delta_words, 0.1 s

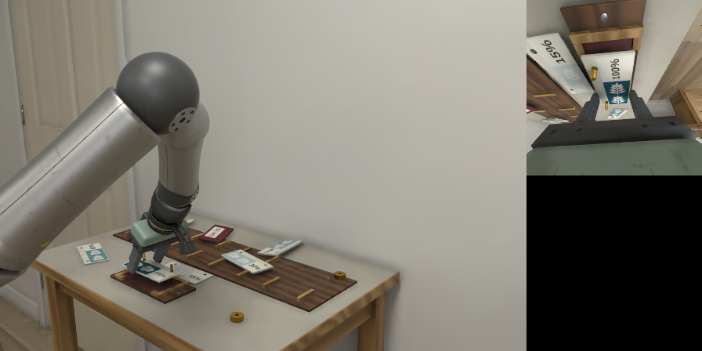R -255 421 1020, -41 83 37, -67 0 -74, 55. Base. Camera 466, 0 22 97, 100 1 0

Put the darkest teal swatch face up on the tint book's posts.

R down 6 close 10 B500500500
